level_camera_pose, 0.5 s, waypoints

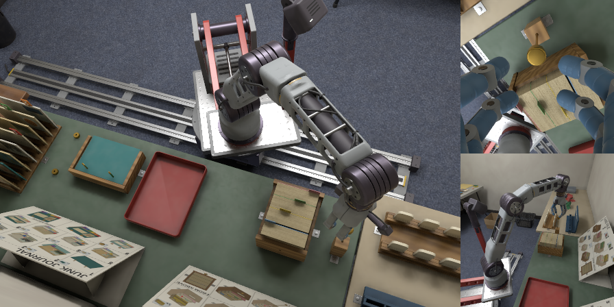R 197 946 284, 1 100 -1, -75 0 -66, 44, tips 19 -32 146, 18 27 146, -18 27 146, -18 -27 146. Base. Camera 1197, -8 89 45, 100 9 0
R549737321501600499425500434044t500500500i500500500m500500500r500500500 B500500500

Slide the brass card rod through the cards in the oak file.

R549745322500600500425500434034t500507500i500495500m500495500r500506500
